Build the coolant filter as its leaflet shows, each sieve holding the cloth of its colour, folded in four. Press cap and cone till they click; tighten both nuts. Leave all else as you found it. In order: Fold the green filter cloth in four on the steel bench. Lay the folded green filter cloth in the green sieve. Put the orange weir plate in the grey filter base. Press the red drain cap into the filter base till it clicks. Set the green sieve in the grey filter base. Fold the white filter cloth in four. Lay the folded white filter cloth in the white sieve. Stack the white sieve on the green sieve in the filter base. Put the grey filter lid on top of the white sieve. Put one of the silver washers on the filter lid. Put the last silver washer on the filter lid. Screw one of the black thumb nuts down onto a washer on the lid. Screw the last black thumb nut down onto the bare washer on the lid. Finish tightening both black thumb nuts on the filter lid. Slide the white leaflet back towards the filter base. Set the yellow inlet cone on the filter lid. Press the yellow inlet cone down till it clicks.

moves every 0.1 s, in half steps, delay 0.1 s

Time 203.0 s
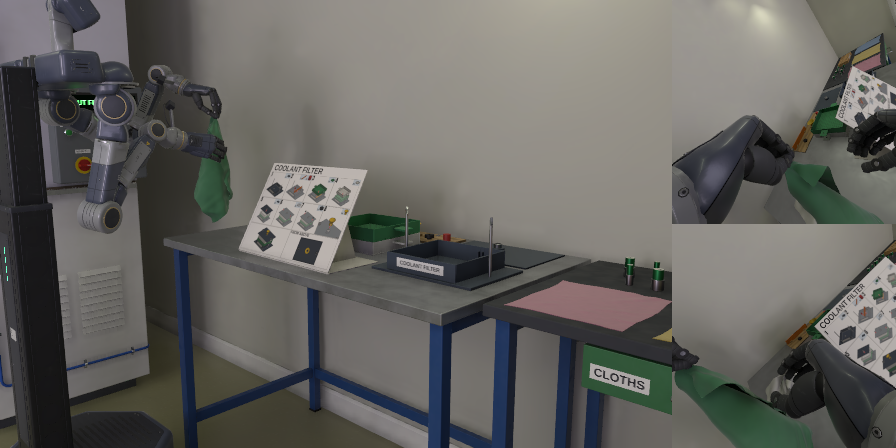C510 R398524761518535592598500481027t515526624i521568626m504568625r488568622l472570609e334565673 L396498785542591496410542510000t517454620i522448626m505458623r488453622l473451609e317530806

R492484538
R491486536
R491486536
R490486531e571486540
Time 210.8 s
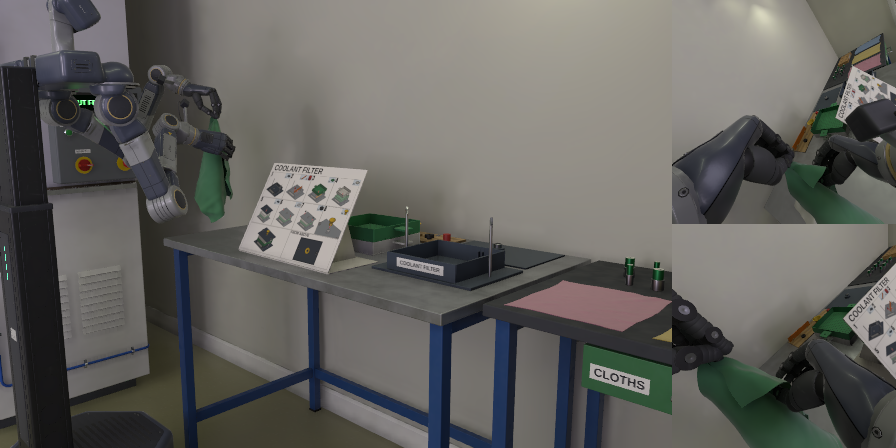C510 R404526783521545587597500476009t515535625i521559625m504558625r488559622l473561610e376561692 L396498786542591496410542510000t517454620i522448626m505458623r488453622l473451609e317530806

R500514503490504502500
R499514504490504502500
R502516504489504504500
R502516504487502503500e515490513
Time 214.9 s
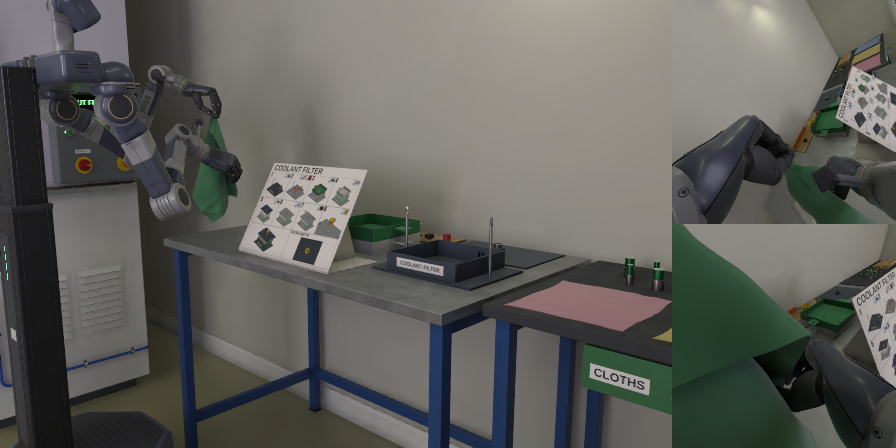C510 R409548787517569571597501477009t515535625i521559625m504558625r488559622l473561610e378560694 L396498786542591496410542510000t517454620i522448626m505458623r488453622l473451609e317530806

R503514497504494498500e492508478
R504514495501494498500
R504512495503494500500
R501510496504494498500
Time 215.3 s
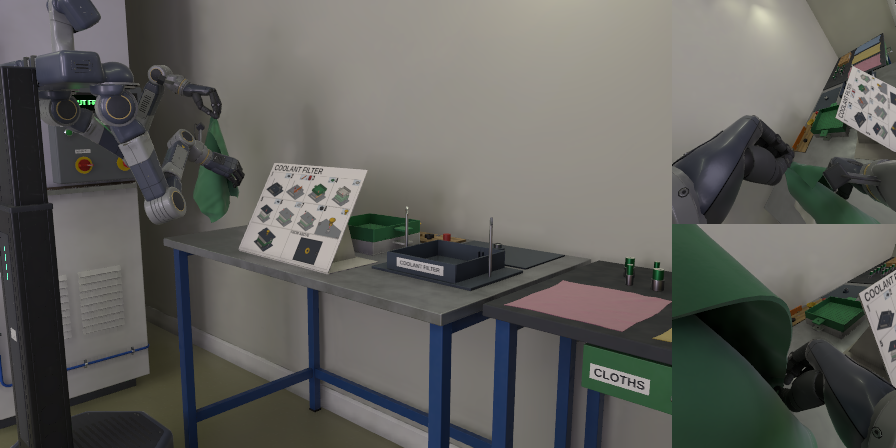C510 R410552786514567573598500482009t515535625i521559625m504558625r488559622l473561610e375562689 L396498786542591496410542510000t517454620i522448626m505458623r488453622l473451609e317530806

R501510496504494498500
R504510495503494500500
R504512495504494501500
R501512496506494499500
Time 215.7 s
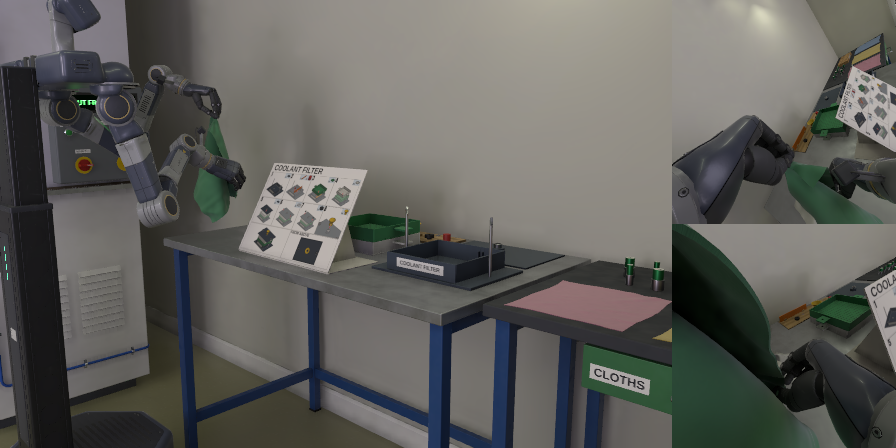C510 R410554786510565575599500486009t515535625i521559625m504558625r488559622l473561610e371563685 L396498786542591496410542510000t517454620i522448626m505458623r488453622l473451609e317530806

R502512494504496498500
R502512494503496500500
R504512495503494500500
R504512495503494500500
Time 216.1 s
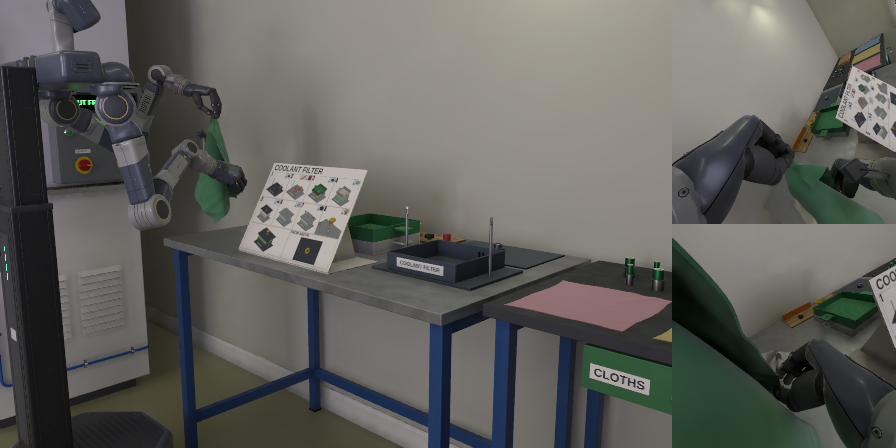C510 R411557785507563578600500490009t515535625i521559625m504558625r488559622l473561610e366565682 L396498786542591496410542510000t517454620i522448626m505458623r488453622l473451609e317530806

hold
hold
hold
hold
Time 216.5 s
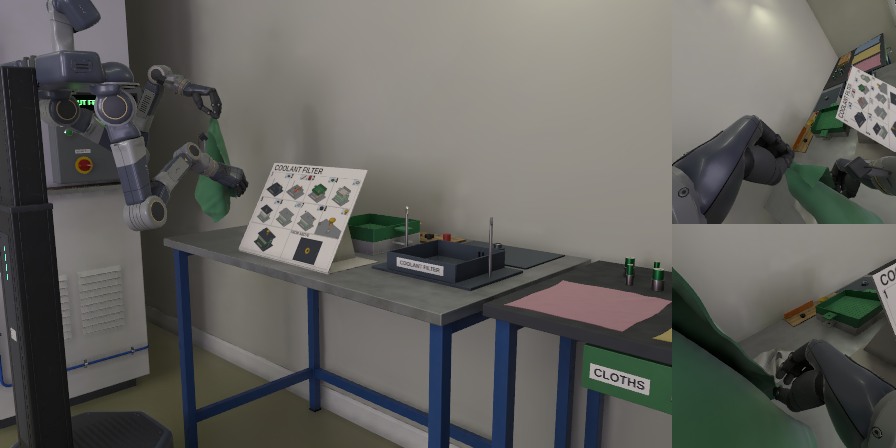C510 R412558785506562578600501492009t515535625i521559625m504558625r488559622l473561610e363566680 L396498786542591496410542510000t517454620i522448626m505458623r488453622l473451609e317530806

hold
hold
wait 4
R501502498507492501500t500496500i500504500m500505500r500504500l500504500
R503504497516484503500
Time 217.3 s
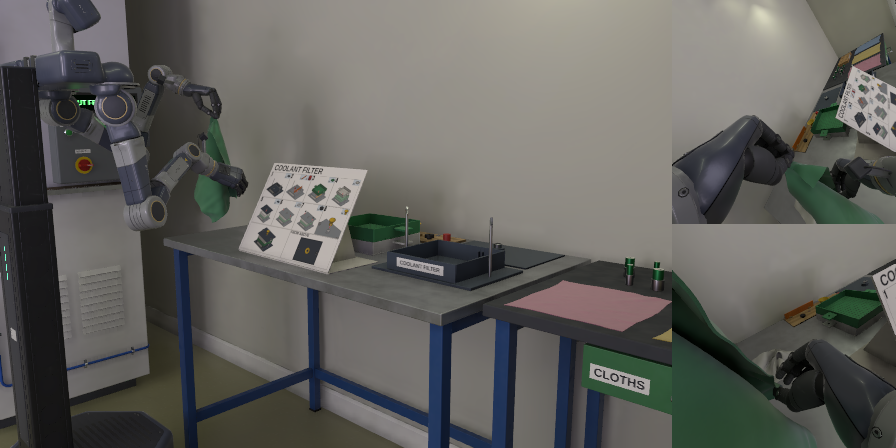C510 R412558785504560580600501495010t515534625i521559625m504559625r488560622l473562610e362566679 L396498786542591496410542510000t517454620i522448626m505458623r488453622l473451609e317530806

R504504495520482504500
R503502497519480502500
R501502498519480502500
R503502500517482504500
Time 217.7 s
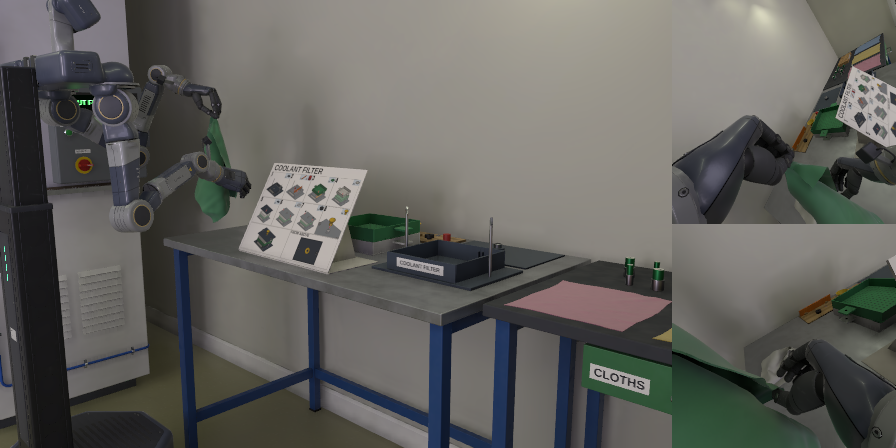C510 R412559785491550586600503508017t515531624i521563625m504563625r488563622l473565610e355567677 L395498785542591496410542510000t517454620i522448626m505458623r488453622l473451609e317530806

R503502500517482504500
R502502501519480502500
R502502501520480504500
R503502500519482502500
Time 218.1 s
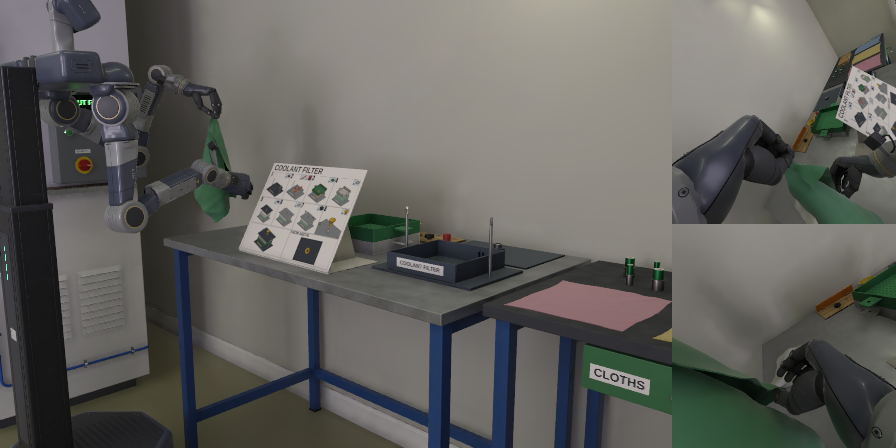C510 R412559786477537590597503523017t515531624i521563625m504563625r488563622l473565610e351567676 L396498786542591496410542510000t517454620i522448626m505458623r488453622l473451609e317530806

R503502500519482502500
R500502503517480504500
R500500503517480504500
R500500500517482504500
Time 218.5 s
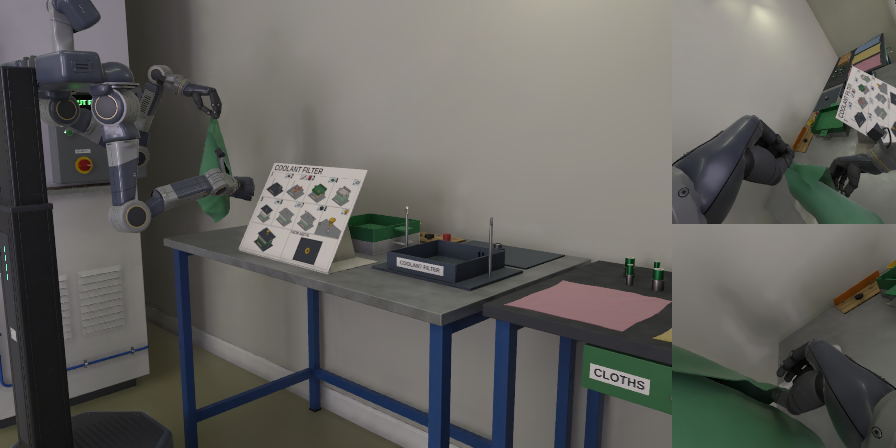C510 R413559786464524590593502537017t515531624i521563625m504563625r488563622l473565610e354567675 L396498786542591496410542510000t517454620i522448626m505458623r488453622l473451609e317530806

R500498500512490502500e522496492
R498498499
hold
hold
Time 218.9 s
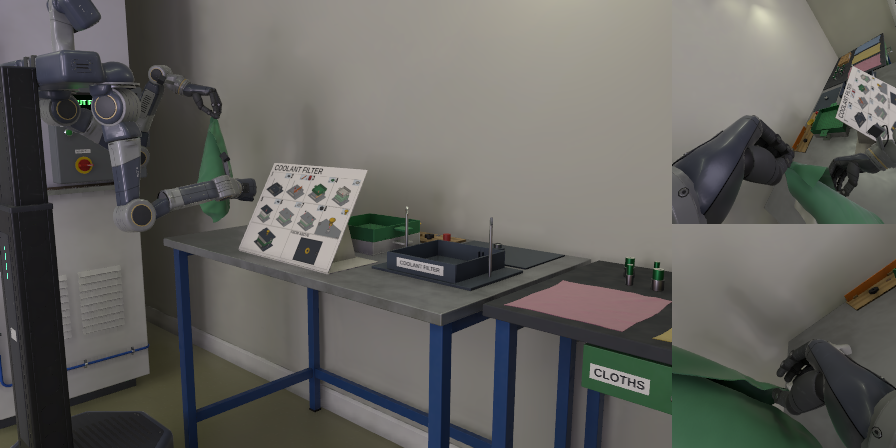C510 R413559786458518589590500543017t515531624i521563625m504563625r488563622l473565610e357566674 L396498785542591496410542510000t517454620i522448626m505458623r488453622l473451609e317530806

hold
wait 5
R494496498
R490494497
R490494497
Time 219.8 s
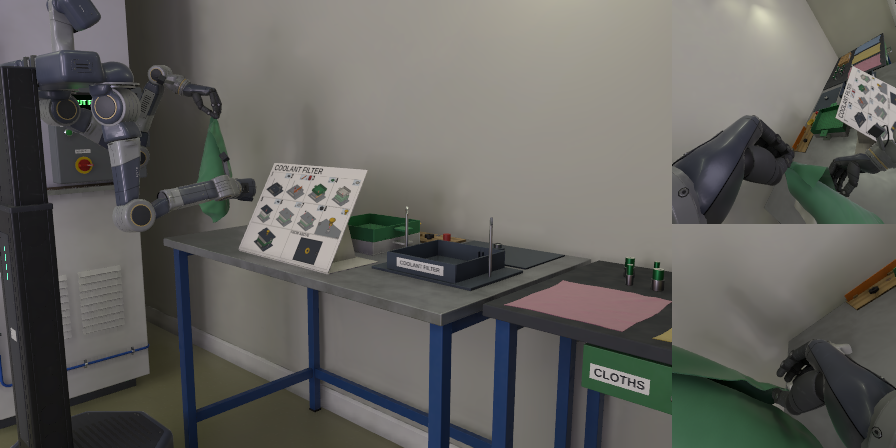C510 R413559786458517589590500543017t515531624i521563625m504563625r488563622l473565610e357566674 L396498786542591496410542510000t517454620i522448626m505458623r488453622l473451609e317530806

R490494497
R490494500
R491494505
R491492508
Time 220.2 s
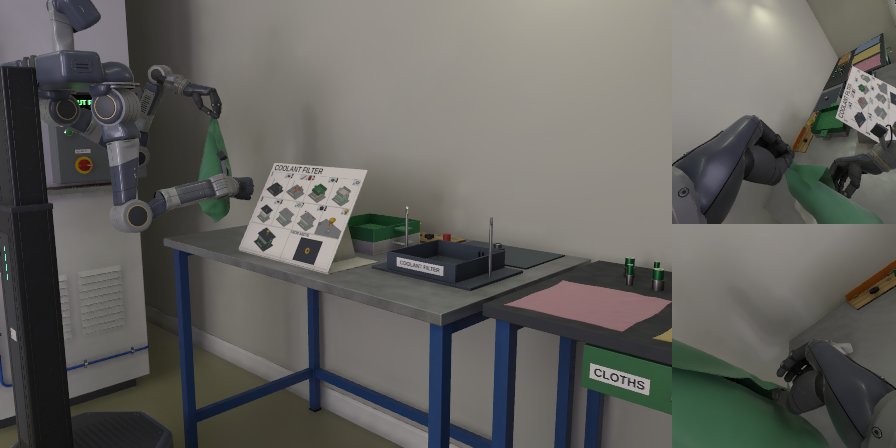C510 R411558786458517589590500543017t515531624i521563625m504563625r488563622l473565610e355567675 L396498785542591496410542510000t517454620i522448626m505458623r488453622l473451609e317530806

R492492506
R493492505
R493494505
R495496503
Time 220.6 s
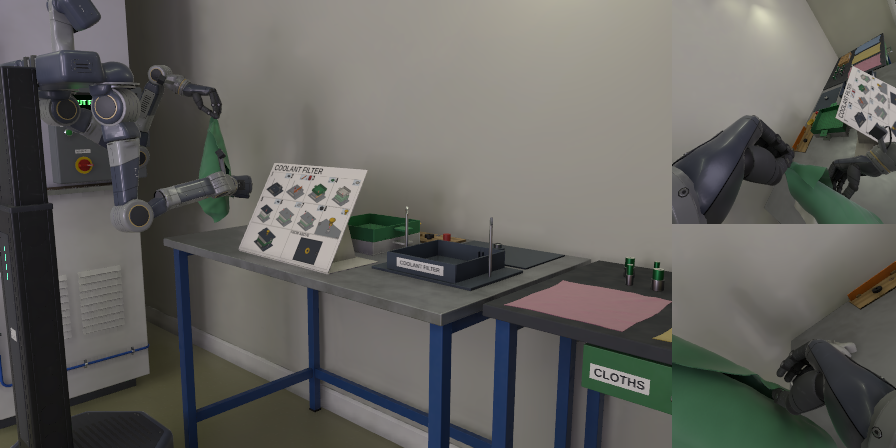C510 R410557788458518589590500543017t515531624i521563625m504563625r488563622l473565610e356566675 L396498786542591496410542510000t517454620i522448626m505458623r488453622l473451609e317530806

hold
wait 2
Rt500505500i500497500m500496500r500495500l500495500
R497498500t500506500m500495500r500494500l500494500
R496498502i500496500m500495500r500494500l500494500
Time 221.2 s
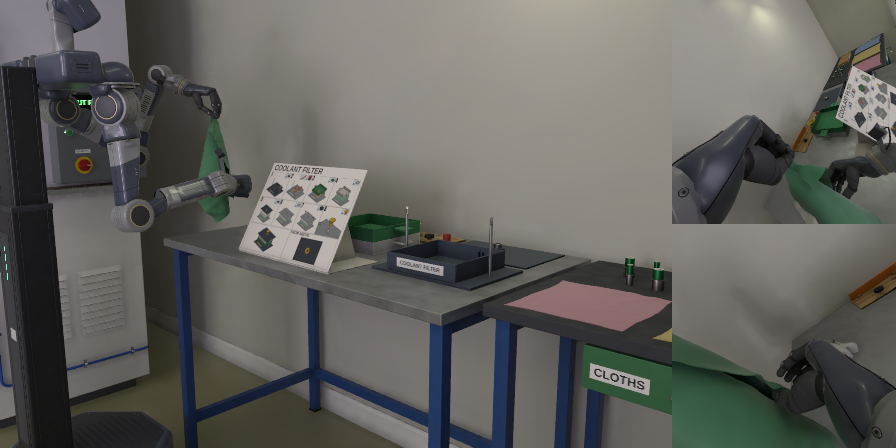C510 R409556788458518589590500543016t515532625i521562625m504562625r488562622l473564610e356566675 L396498786542591496410542510000t517454620i522448626m505458623r488453622l473451609e317530806

R496498502t500505500i500496500m500495500r500494499l500494500
R496498502t500505500i500496500m500495500r500494499l500494500
R497500503t500505500i500496500m500495500r500494500l500494500
Rt500505500i500496500m500495500r500495500l500494499
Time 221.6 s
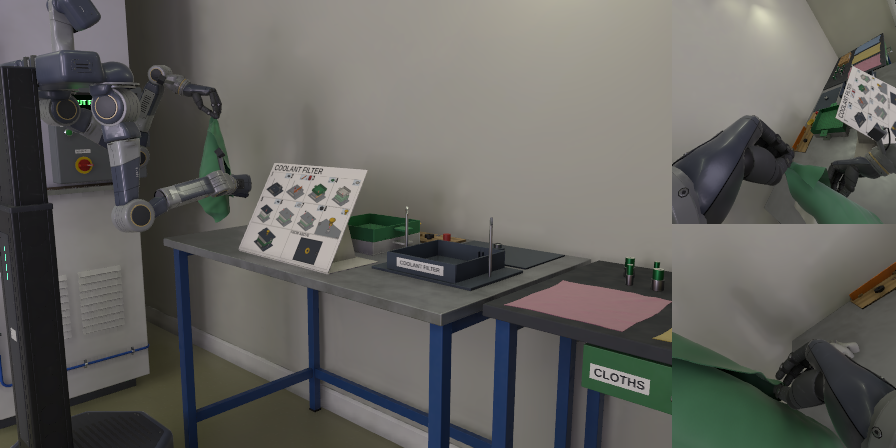C510 R409556789458518589590500543003t515538625i521557625m504556625r488554621l472556610e356566675 L396498786542591496410542510000t517454620i522448626m505458623r488453622l473451609e317530806

Rt500506500i500496500m500495500r500495500l500495499
R497498497i500495500m500494500r500496500
Rt500507499i500494499m500494499
Rt500503499i500493499
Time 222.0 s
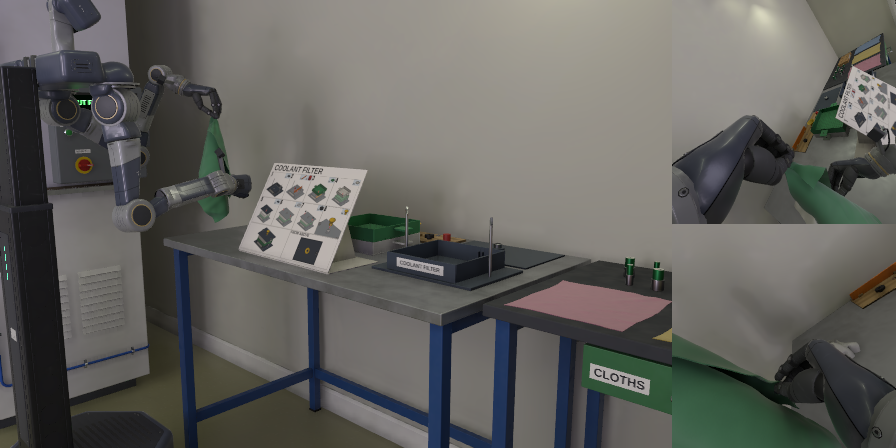C510 R409556789458518589590500543000t515540626i521555626m503552627r487548622l472549609e357566675 L396498786542591496410542510000t517454620i522448626m505458623r488453622l473451609e317530806

Ri499492498
Rt502518494i499493497m501494497
Rt504537485i498485493m502490495
Rt507551473i497477488m502486492
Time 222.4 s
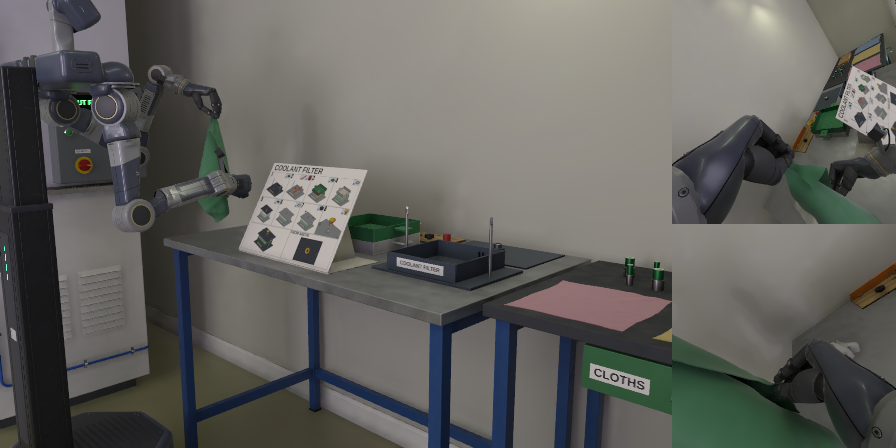C510 R409556789458518589590500543000t514539626i521551626m503549626r487547622l472549609e356566675 L396498786542591496410542510000t517454620i522448626m505458623r488453622l473451609e317530806

Rt508551470i497475487m502484491
hold
hold
R505492488498498499500
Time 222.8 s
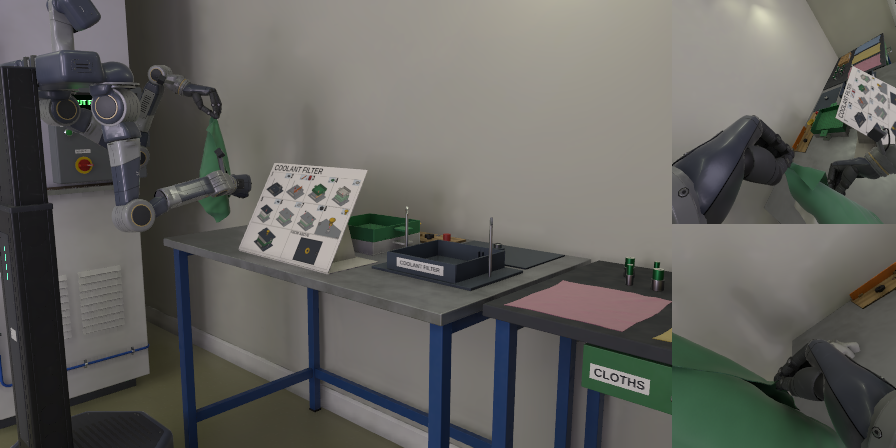C510 R409556789458517589590500543000t514546625i521552626m503550627r487547622l472549609e356566675 L396498786542591496410542510000t517454620i522448626m505458623r488453622l473451609e317530806

R511486481
R515482476497498497500
R515482476
R513484477497498497500
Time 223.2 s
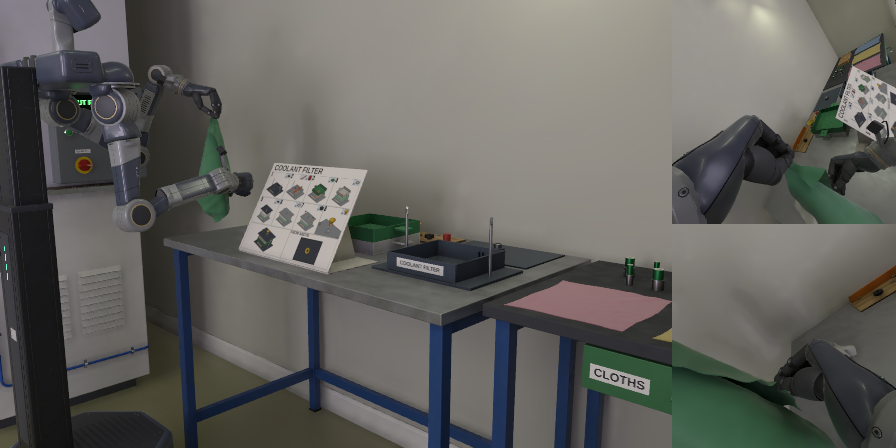C510 R411554786457519588590500544000t514546625i521552626m503550627r487547622l472549609e357566674 L396498786542591496410542510000t517454620i522448626m505458623r488453622l473451609e317530806

R512482476497496497500
R512482476496496499500
R512484476496498499500
R512484476497498497500
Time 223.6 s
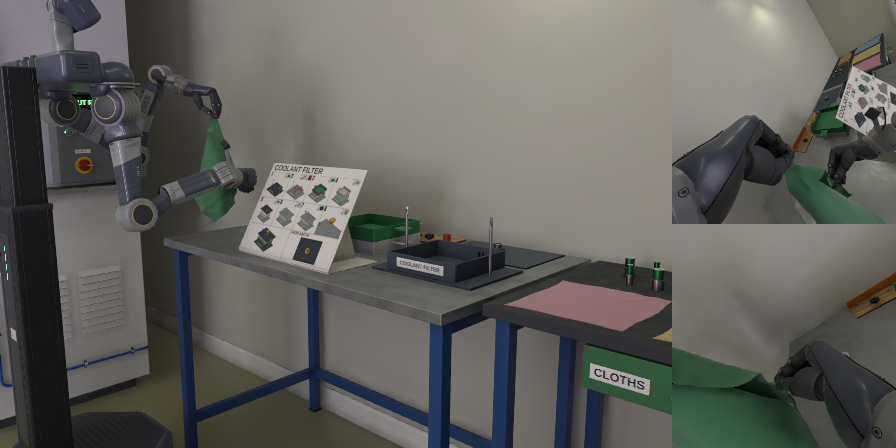C510 R414550781455522587589500546000t514546625i521552626m503550627r487547622l472549609e360566673 L396498786542591496410542510000t517454620i522448626m505458623r488453622l473451609e317530806

R513482477497498497500i498474486
R513482477497498497500e524494486
R512484479
R507490485498498499500
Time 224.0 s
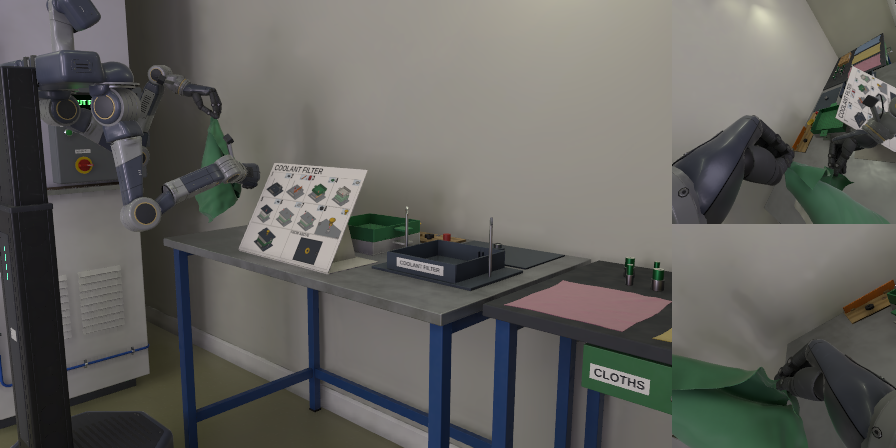C510 R417547776454525585588500547000t514546625i521552626m503550627r487547622l472549609e363565671 L396498785542591496410542510000t517454620i522448626m505458623r488453622l473451609e317530806

hold
hold
hold
hold
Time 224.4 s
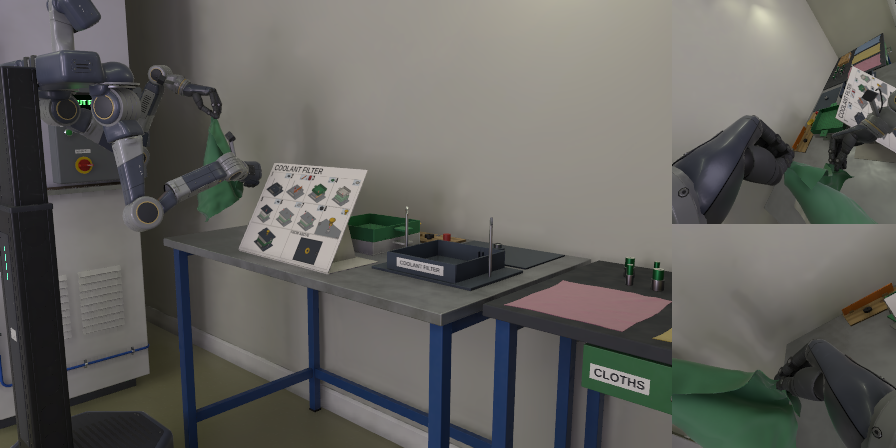C510 R419546774454526585588500548000t514546625i521552626m503550627r487547622l472549609e364565671 L396498785542591496410542510000t517454620i522448626m505458623r488453622l473451609e317530806

hold
hold
hold
hold
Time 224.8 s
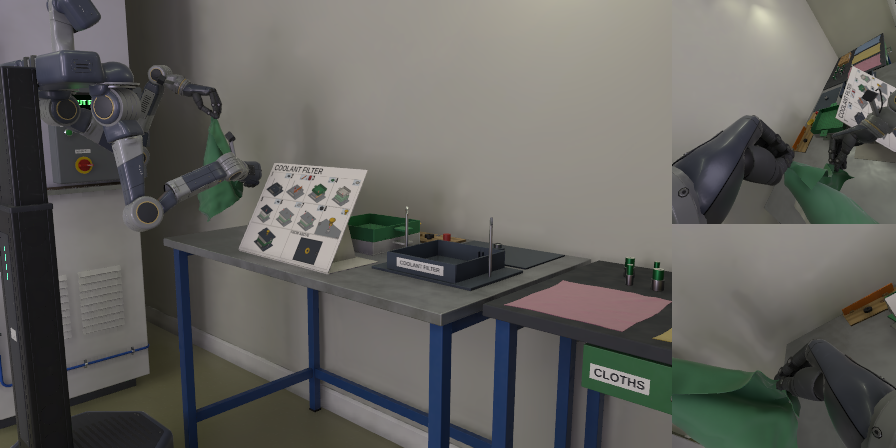C510 R419546774454526585588500548000t514546625i521552626m503550627r487547622l472549609e364565671 L396498785542591496410542510000t517454620i522448626m505458623r488453622l473451609e317530806

hold
hold
hold
R501498493496498492500 L493506502497498500500
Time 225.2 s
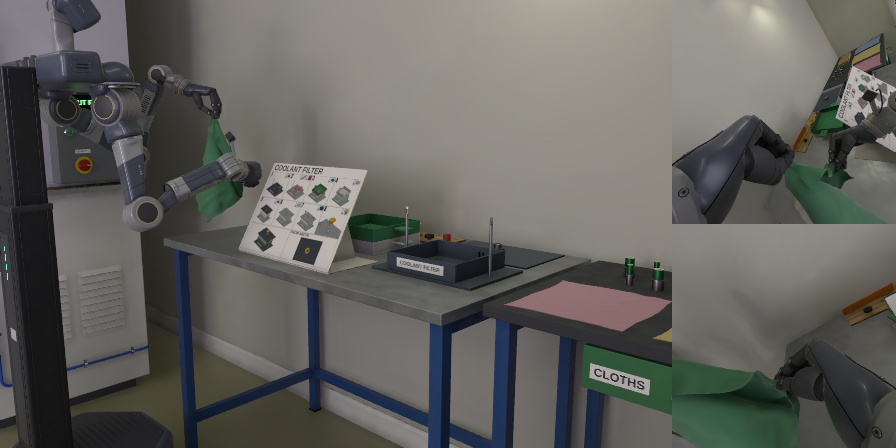C510 R419546774454526585588500548000t514546625i521552626m503550627r487547622l472549609e364565671 L396498785542591496410542510000t517454620i522448626m505458623r488453622l473451609e317530806

R506496487491498482500 L489512507497496500500
R510494482490496481500 L488514508497496500500
R510492482490496481500 L486516507496496502500
R510490482490496481500 L486516507494496501500
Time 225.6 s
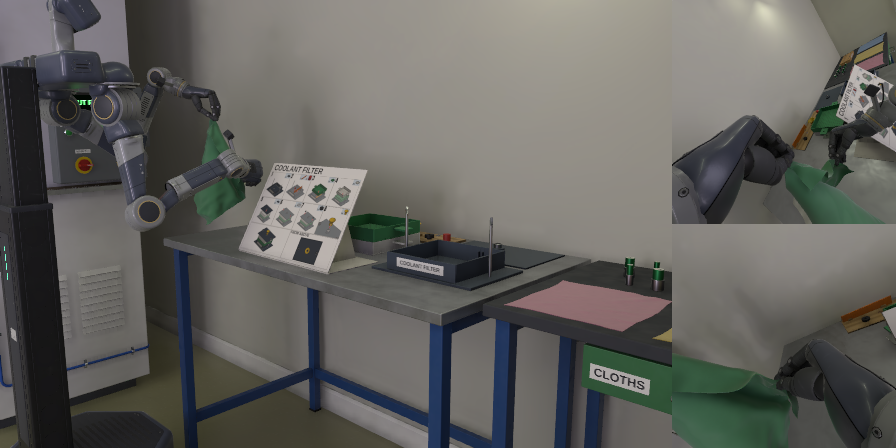C510 R420546772455534582587494550000t514547624i521553626m503550627r487547622l472549609e367564670 L394500787542591495410542507000t517454620i522448626m505458623r488453622l473451609e315533805

R508488481491496480500 L488514508494496501500
R507486479491496480500 L488514508496494502500
R507482479490496481500t508544472 L486514507496494502500
R508480481488496480500 L486516507496496502500
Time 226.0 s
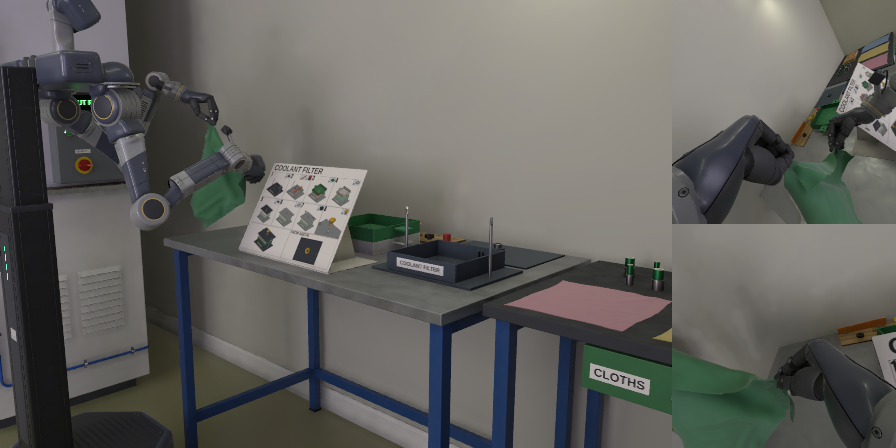C510 R423544768459547578583485553000t514548624i521553626m503549627r487547622l472549609e370562668 L392504789541591493409541502000t517454620i522448626m505458623r488453622l473451609e313536804

R508478481489496478500 L488514508496496502500
R505476481491496480500 L488514508496496502500
R504474483490496481500 L488514508494496501500
R502470481490496481500e535480482 L486516507494494501500
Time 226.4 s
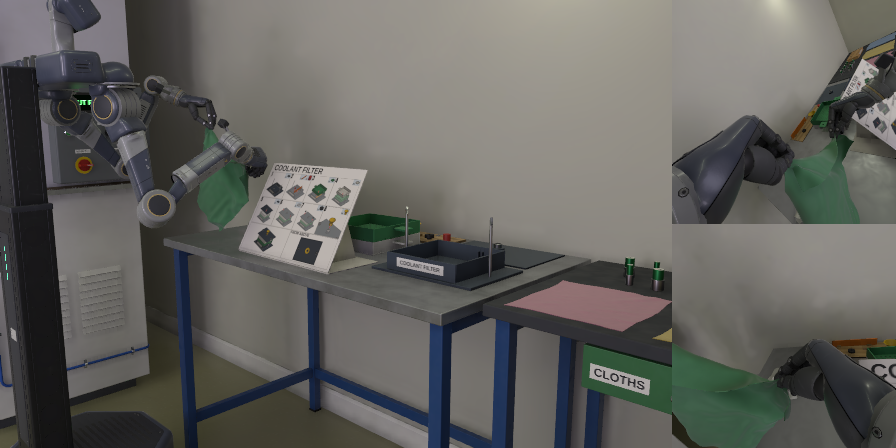C510 R425540763465559573579477557000t514549624i521554627m503551628r487547622l472549609e376560665 L390508790540591491408540498000t517454620i522448626m505458623r488453622l473451609e310539804

R501468483491496480500 L486514507496494502500
R500468484491496480500 L488514508496496502500
R499466486490496481500 L488514508496496502500
R495466488490494481500 L488516508496496502500
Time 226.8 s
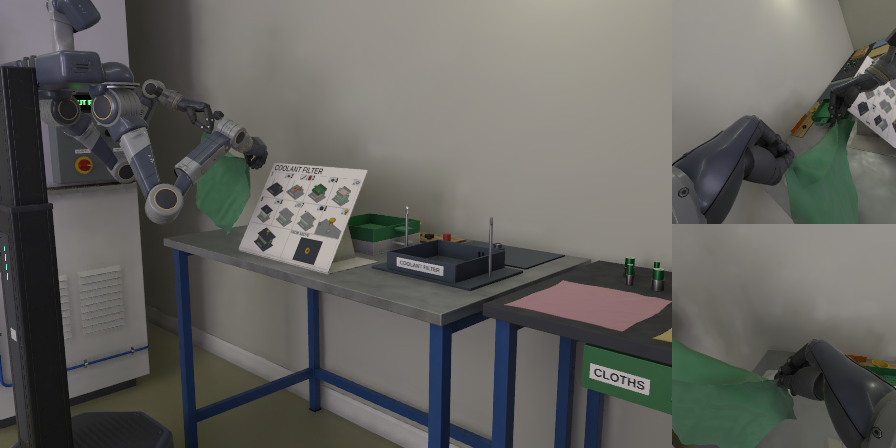C510 R426533759474570566572469562000t514550623i521555627m503551628r487547622l472549609e384555661 L387512792540591489408539492000t517454620i522448626m505458623r488453622l473451609e306543802

R493466489490496481500t508541473 L486516507496496502500
R492464491491496480500 L486514507494496501500
R491464492491496480500 L488514508494494501500
R488466495490496481500 L489514507496494502500
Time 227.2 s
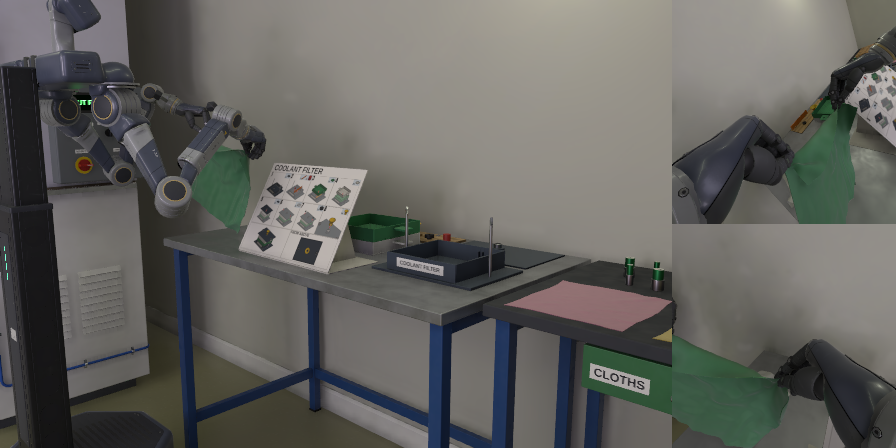C510 R426527757481578560566465566000t514550623i522555627m503551628r487547622l472549609e389551659 L385515794539591487408538489000t517454620i522448626m505458623r488453622l473451609e304546800

R487468497490496481500 L488516505496496502500
R486470499490496481500e535466492 L488516508496496502500
R484470500491496480500 L487514510496496502500
R482470500491494480500 L485514509496496502500
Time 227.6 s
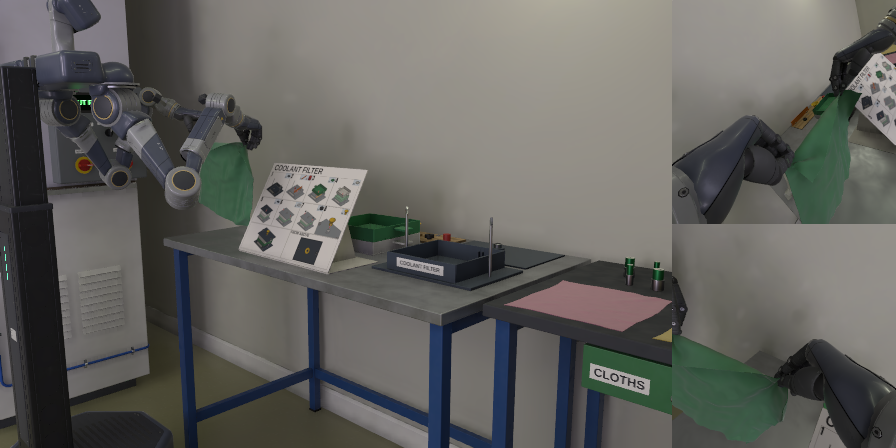C510 R424520756491584554559461571000t514551623i522555627m503551628r487547622l472549609e397544658 L383518795539591485408536484000t517454620i522448626m505458623r488453622l473451609e301549799

R482472503490496481500 L486516507494496501500
R481474505490496481500 L488516508494494501500
R482478503491496482500 L488514508
R489486501495498488500 L492508504499498502500
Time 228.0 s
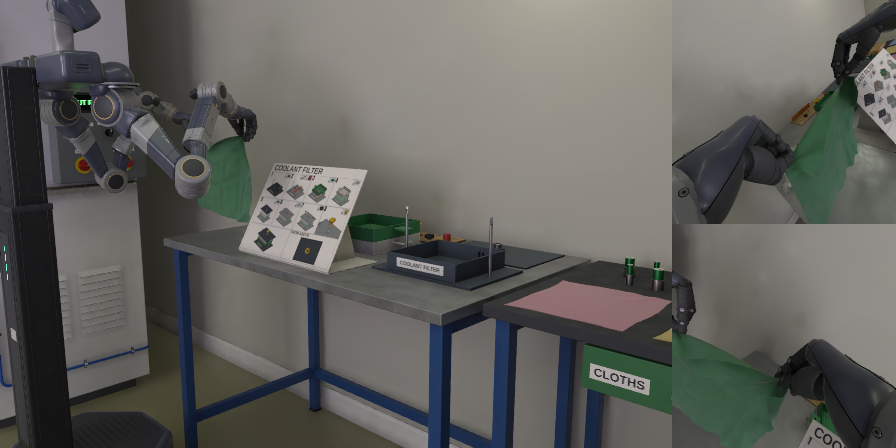C510 R421515756503588547550458576000t514551623i522555627m503552628r487547622l472549609e404537658 L381522797538591483409535479000t517454620i522448626m505458623r488453622l473451609e299551796

R494496501
hold
L497498500
hold
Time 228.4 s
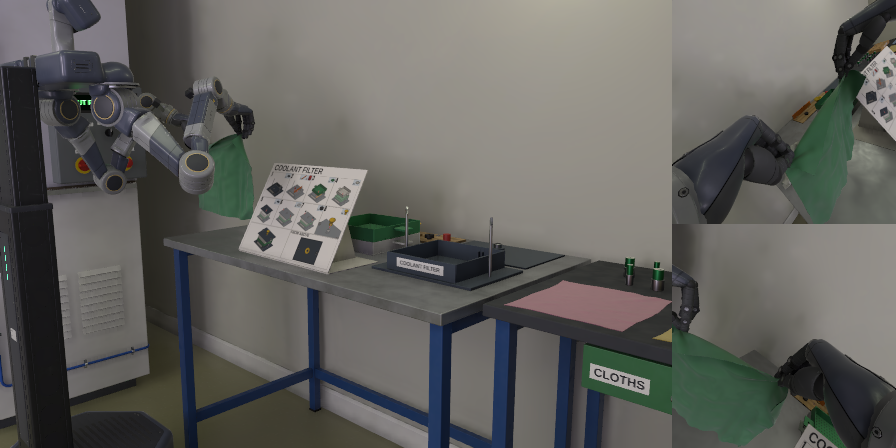C510 R420513756507589545548458577000t514551623i522555627m502552628r487547622l472549609e405535659 L380523798538591483409534478000t517454620i522448626m505458623r488453622l473451609e298552796

hold
hold
hold
hold
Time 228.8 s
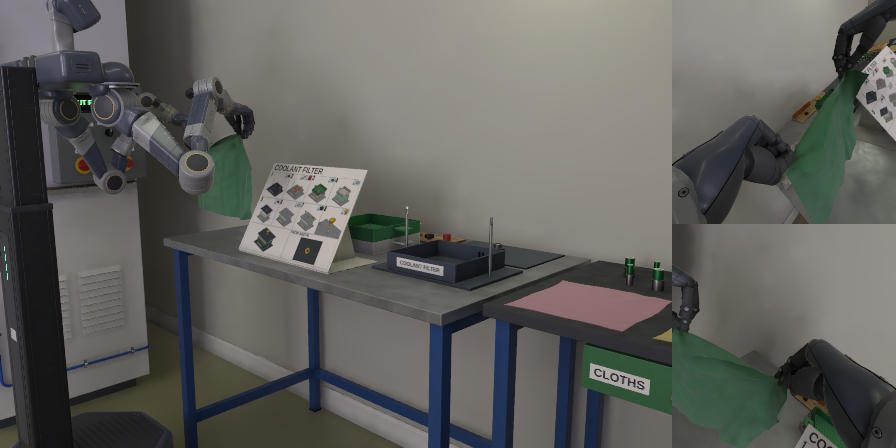C510 R420513756507589545548458577000t514551623i522555627m502552628r487547622l472549609e405535659 L380523798538591483409534478000t517454620i522448626m505458623r488453622l473451609e298552796

hold
hold
hold
hold
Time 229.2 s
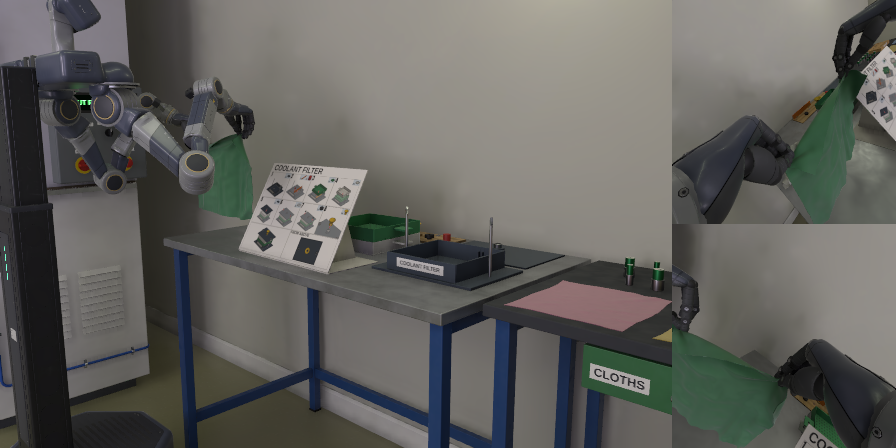C510 R420513756507589545548458577000t514551623i522555627m502552628r487547622l472549609e405535659 L380523798538591483409534478000t517454620i522448626m505458623r488453622l473451609e298552796

hold
hold
hold
hold
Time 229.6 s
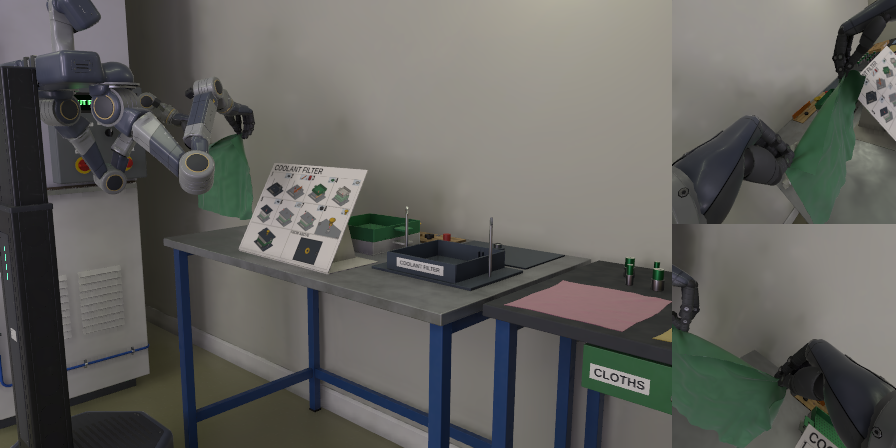C510 R420513756507589545548458577000t514551623i522555627m502552628r487547622l472549609e405535659 L380523798538591483409534478000t517454620i522448626m505458623r488453622l473451609e298552796

hold
hold
hold
L498500499498500499500
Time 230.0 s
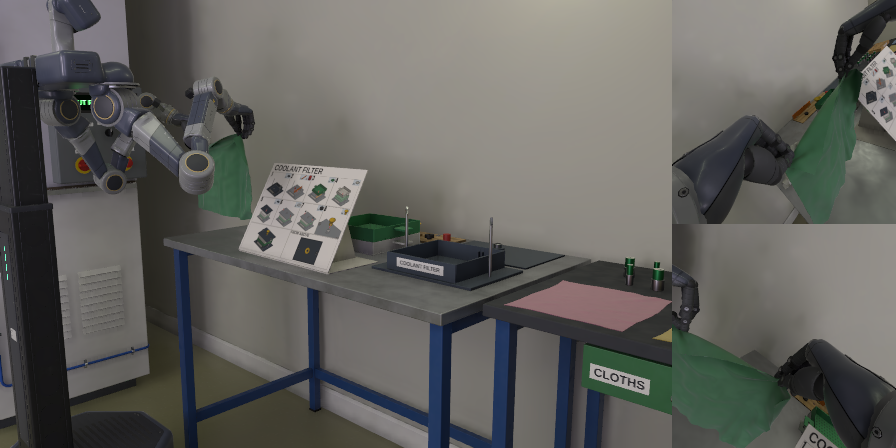C510 R420513756507589545548458577000t514551623i522555627m502552628r487547622l472549609e405535659 L380523798538591483409534478000t517454620i522448626m505458623r488453622l473451609e298552796

R500494497 L501510496491498498500
R500492497502498501500 L504518493484494497500
R500490497503498503500 L505522491481494495500
R500490497504498501500 L505522491479494493500
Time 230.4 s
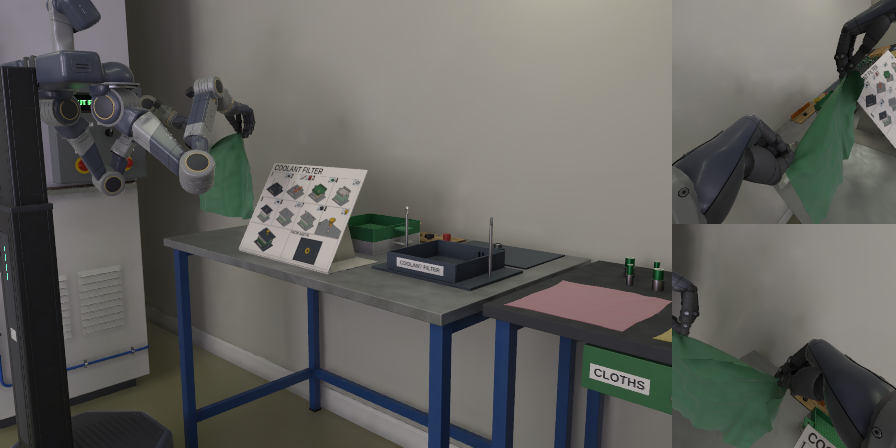C510 R420512756506589545547458577000t514551623i522555627m502552628r487547622l472549609e406535659 L381525797539589478409534474000t517453620i522448626m505458623r488453622l473451609e297554793

R497490497504498501500 L502524491480494496500
R496490499 L502524491480494496500
R496490502502500501500 L505522491481496495500
R495490503503498503500 L505522491481496495500
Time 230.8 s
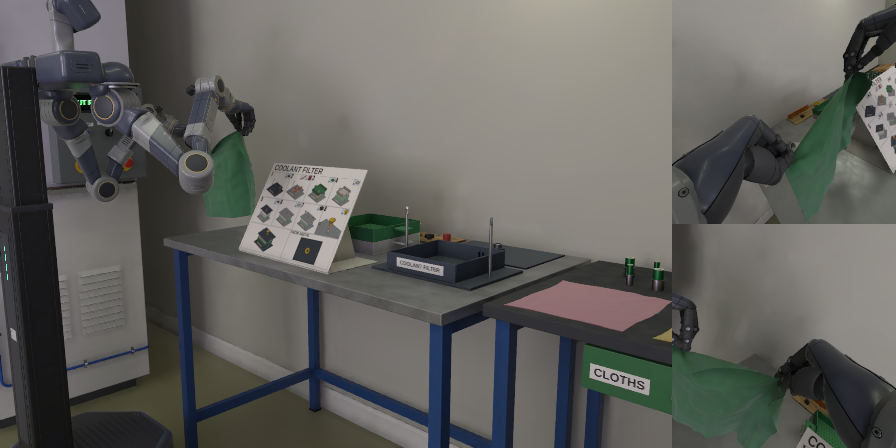C510 R420511756505588547547456577000t514551623i522555627m503552628r487547622l472549609e406535659 L383530795544583466412532465000t517453620i522448626m505458623r488453622l473451609e293558787

R495490503 L505524491480494496500
R493488502504498501500 L505524491480494496500
R493488502 L505524491481494495500
R492490504504498501500 L505522491481494495500
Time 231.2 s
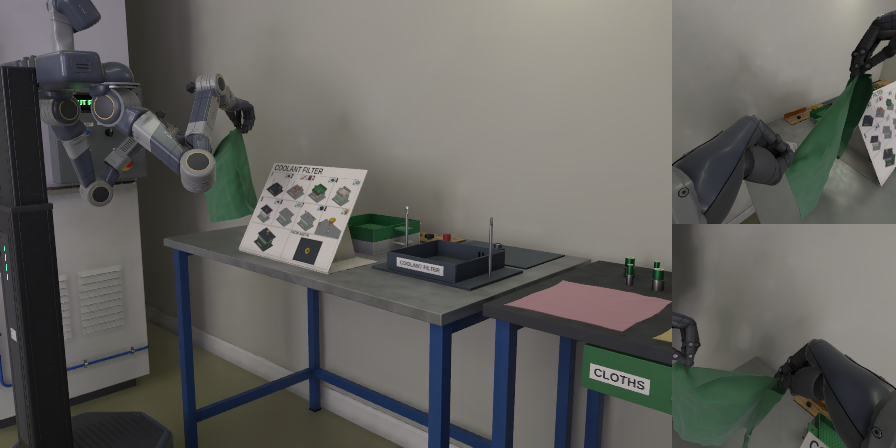C510 R420508757503587550546455576000t514551623i522555627m503552628r487547622l472549609e406534660 L385536792548575455415529456000t517454620i522448626m505458623r488453622l473451609e289562779

R492490506 L503522490480494496500
R491490508503498503500 L503524490480494496500
R491492508 L505524491480494496500
R489492507503500503500 L505524491481496495500
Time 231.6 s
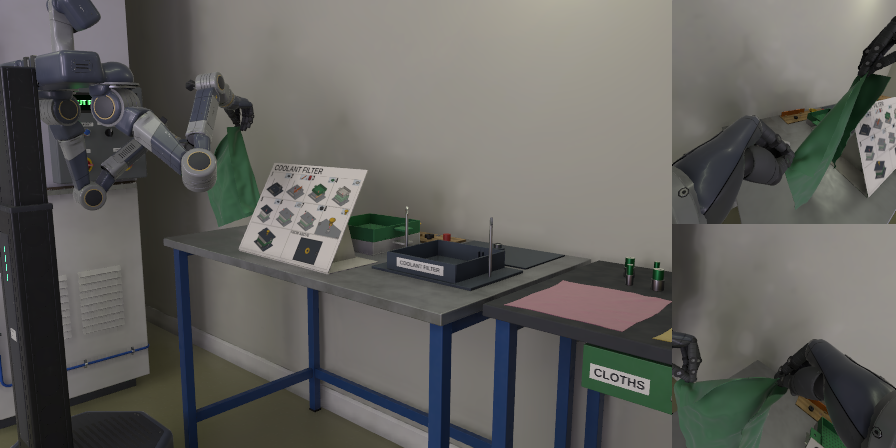C510 R418507758501586551546454576000t514551623i522555627m502552628r487547622l472549609e407534661 L386540790552567447417525449000t518454620i522448626m505458623r488453622l473451609e286564775

R489492507504498501500 L503524490481496495500
R488494508504498501500 L503524490480494496500
R488494508 L505524491480494496500
R488494508503498503500 L505524491481494495500
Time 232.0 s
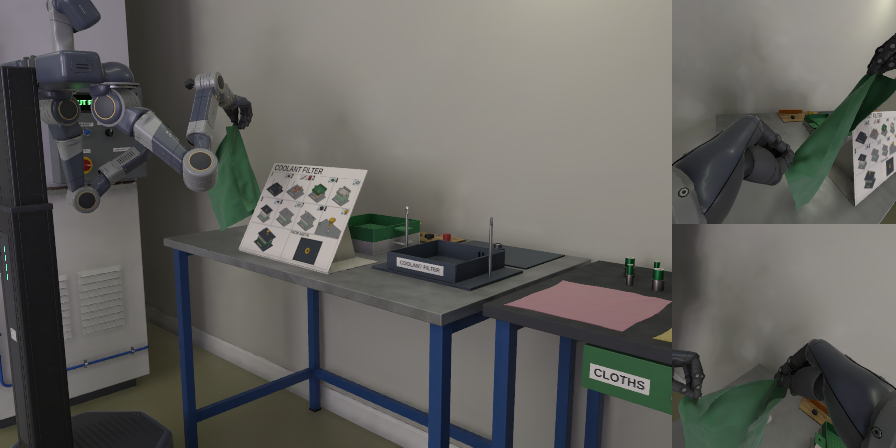C510 R417505760499585553546453575000t514551623i522555627m502552628r487547622l472549609e407534662 L388545788556557440420519443000t518454620i522448626m505458623r488453622l473451609e283566769

R488496508e502498501 L505524491481494495500
R488498508504498501500e499500502 L503524490480494496500
R488498508 L503524490480494496500
R487500510504498501500 L505524488480494496500
